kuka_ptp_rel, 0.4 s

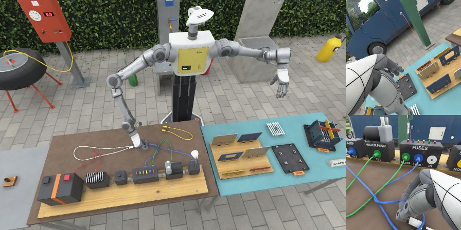R joints 15 69 -64 87 11 7 95, 529 -407 827, 2 55 -84, 100 -4 0, 0, tips 19 43 121, 20 56 122, 7 49 67, -12 47 60. L joints -9 73 37 134 76 -90 30, 441 509 1244, 0 0 -100, -100 0 0, 104, tips 9 10 133, 25 -112 135, 6 -113 135, -11 -113 131. Torso joints 865. Base. Camera 1230 -308 2114, -61 9 -79, 14 99 1

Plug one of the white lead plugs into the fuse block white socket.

R: PTP_REL {A1 -2.10, A2 -1.87, A3 2.98, A4 6.49, A5 -1.84, A6 -7.65, A7 -0.15}
R: SET_thumb({thumb_x -2.2, thumb_y -8.5, thumb_z 5.9})
R: SET_index({index_x -2.2, index_y 7.3, index_z 6.9})
R: SET_middle({middle_x 0.0, middle_y 0.0, middle_z -1.2})
R: SET_ring({ring_x -0.2, ring_y 0.2, ring_z -1.1})
L: PTP_REL {A1 0.06, A2 0.06, A3 -0.13, A4 -0.02, A5 -0.03, A6 0.04, A7 0.05}
